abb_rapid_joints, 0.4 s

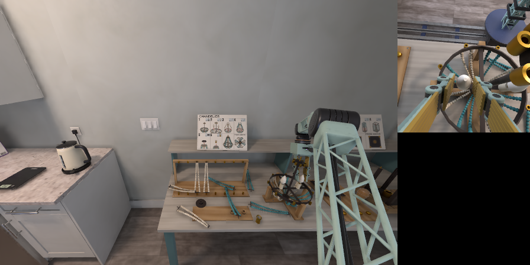R joints 31 64 54 -10 85 -24, 775 -518 201, -43 6 -90, 8 100 2, 42. Torso joints 166. Base. Camera 73 209 881, 91 -1 -42, -1 -100 0
MoveAbsJ [31.1,64.1,54.2,-10.1,85.5,-23.6], vmax, fine, tool0;
g_MoveTo 42.3;
Set_torso [166.4];
Set_base [0.0,0.0,0.0];

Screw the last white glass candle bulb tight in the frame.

MoveAbsJ [29.4,62.5,57.9,-14.1,81.8,-30.1], vmax, fine, tool0;
g_MoveTo 27.7;
